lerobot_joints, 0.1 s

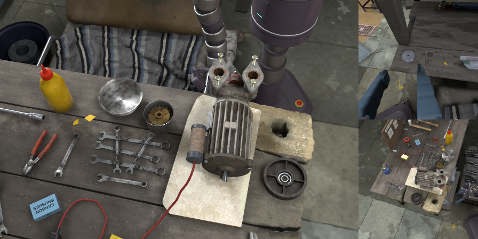R joints -29 31 16 26 123 17 -26, 454 296 147, 26 61 -75, 95 -31 7, 90. Torso joints 328. Camera 856 1113 1656, -14 -49 -86, -94 35 -4
{"j1.pos": -29.4, "j2.pos": 30.7, "j3.pos": 16.2, "j4.pos": 26.0, "j5.pos": 123.3, "j6.pos": 16.7, "j7.pos": -25.6, "grip.pos": 77, "t1.pos": 327.9}

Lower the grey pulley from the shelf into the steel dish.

{"j1.pos": -28.7, "j2.pos": 30.7, "j3.pos": 15.6, "j4.pos": 26.1, "j5.pos": 124.0, "j6.pos": 16.7, "j7.pos": -26.0, "grip.pos": 77, "t1.pos": 315.1}
